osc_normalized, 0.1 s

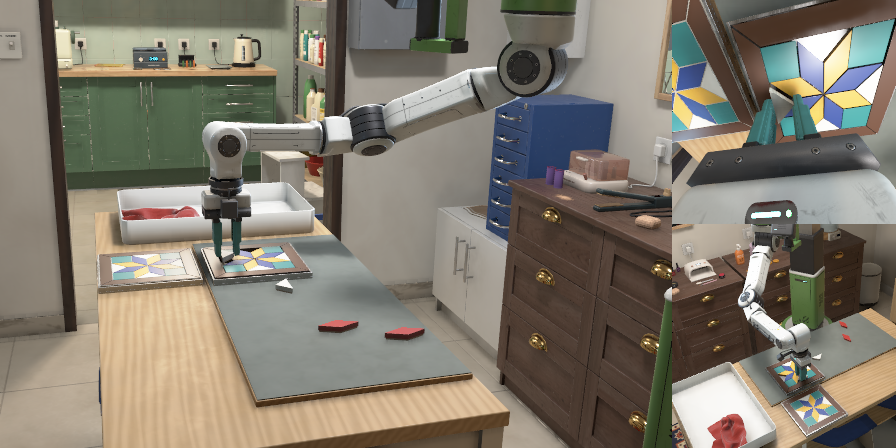R 763 416 53, 0 0 -100, -50 -87 0, 27. Base. Camera -450 1380 565, 66 -70 -28, -72 -69 2

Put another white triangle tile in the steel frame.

[0.001, -0.003, -0.015, 0.000, 0.000, 0.000, 0.51, 0.000, 0.000, 0.000]
